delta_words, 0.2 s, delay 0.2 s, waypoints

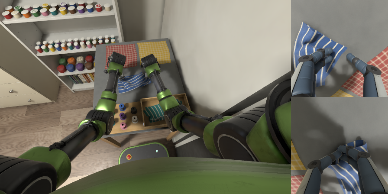R 16 793 565, 0 100 -1, 5 -1 -100, 0, tips 0 -4 142, 12 5 145, -12 7 143. L -190 771 544, 1 100 -1, -59 2 81, 34, tips 0 27 145, 12 -25 147, -12 -25 147. Base. Camera 808, 0 90 44, 100 0 0

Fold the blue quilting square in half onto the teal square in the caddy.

R right 1 down 1 tipaway 1t500523485i500479489m500484492 L right 1 up 5 ccw 19 close 1t500500500i500500500m500500500 B500500500
